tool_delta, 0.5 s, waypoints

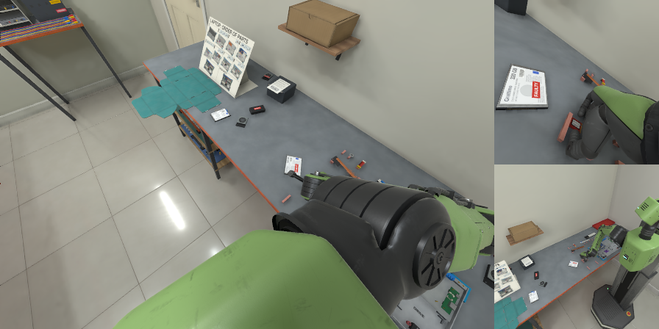R 271 647 277, 2 100 2, 78 -3 63, 17, tips 17 24 106, 17 69 108, 6 44 74, -10 40 66. Base. Camera 646, 0 86 52, 100 0 0

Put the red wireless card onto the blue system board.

R501499504500500500495t501504500i501496500m500500501r500500500 B500500500
